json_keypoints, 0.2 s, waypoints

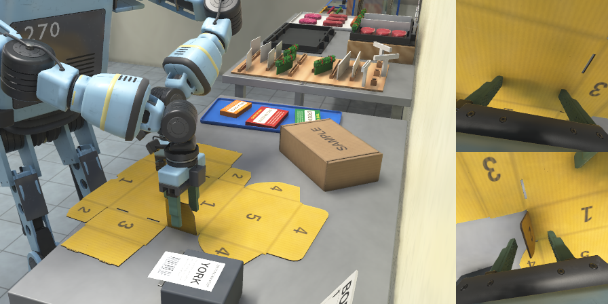R 591 -46 50, 5 0 -100, -28 96 -1, 60. L 443 80 16, 17 5 -98, -26 96 0, 110. Base. Camera 1294 -691 659, -60 67 -44, 73 68 2
{"right": {"points": [585.0, -46.3, 170.3, 602.2, -84.3, 50.8, 579.9, -7.1, 50.1]}, "left": {"points": [422.1, 74.3, 134.3, 425.5, 142.5, 16.2, 459.6, 17.3, 16.2]}, "base": [0.0, 0.0, 0.000]}

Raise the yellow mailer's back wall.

{"right": {"points": [586.0, -46.1, 168.7, 597.6, -64.9, 49.1, 586.5, -26.2, 48.7]}, "left": {"points": [422.3, 74.2, 123.4, 425.5, 142.6, 5.3, 459.6, 17.1, 5.2]}, "base": [0.0, 0.2, 0.000]}
